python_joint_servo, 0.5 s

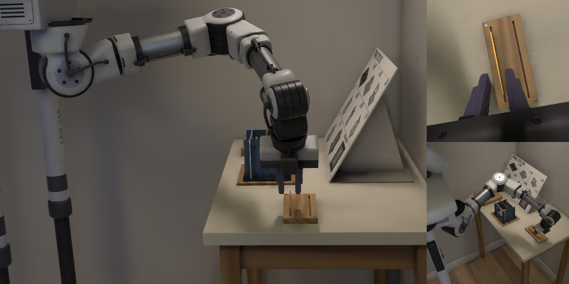R joints -32 101 106 100 -91 -100 17, 720 -38 62, -6 47 -88, 99 12 -1, 22. Torso joints 619. Base. Camera 893 -1410 495, -23 95 -24, 97 22 -5
arm.servo_j([-0.556, 1.765, 1.843, 1.752, -1.581, -1.744, 0.295])
arm.gripper.move(0.022)
torso.move(0.619)
base.move(0.000, 0.000, 0.000)

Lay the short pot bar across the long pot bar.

arm.servo_j([-0.555, 1.747, 1.861, 1.753, -1.556, -1.719, 0.291])
